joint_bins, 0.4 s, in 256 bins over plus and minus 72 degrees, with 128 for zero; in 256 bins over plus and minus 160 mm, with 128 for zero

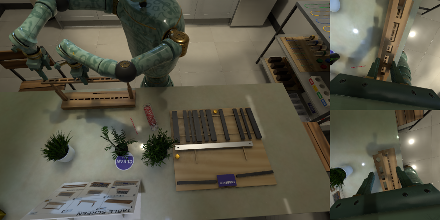R joints 119 19 -112 61 139 -103 -68, 627 -178 320, 10 -7 -99, -67 -74 -1, 60. L joints 104 2 -89 75 131 -114 69, 499 -43 268, 1 1 -100, -66 -75 -1, 30. Torso joints 304. Base. Camera 624 674 1013, -36 -32 -88, -70 71 2

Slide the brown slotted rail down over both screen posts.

128 128 128 128 128 128 128 139 128 122 127 126 128 129 130 2 128 128 128 128
